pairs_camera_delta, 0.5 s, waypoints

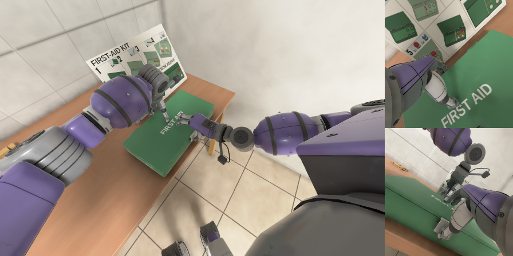R -21 9 567, -51 19 84, -67 -71 -24, 80, tips 14 -5 124, 24 90 125, 7 90 125, -10 40 66. L -135 -49 614, 21 71 67, 70 36 -61, 78, tips 15 -4 124, 24 -98 124, 6 -96 125, -10 -40 66. Base. Head -25 55. Camera 544, 0 -57 -82

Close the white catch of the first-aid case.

R: position x=-6 y=-3 z=+2 rotation rx=+0.4 ry=-0.4 rz=+0.4 grip=-17 thumb thumb_x=+1 thumb_y=+21 thumb_z=+1 index index_x=+0 index_y=+0 index_z=+0 middle middle_x=+0 middle_y=+0 middle_z=+0 ring ring_x=+0 ring_y=+0 ring_z=+0 | L: position x=+8 y=+4 z=-1 rotation rx=-0.6 ry=+1.0 rz=+0.0 grip=-15 thumb thumb_x=+0 thumb_y=-1 thumb_z=+0 index index_x=-1 index_y=+24 index_z=+1 middle middle_x=+0 middle_y=+15 middle_z=+0 ring ring_x=+0 ring_y=+0 ring_z=+0 | base forward=+0 left=+0 turn_left=+0.0 | head pan=+0.1 tilt=+0.0
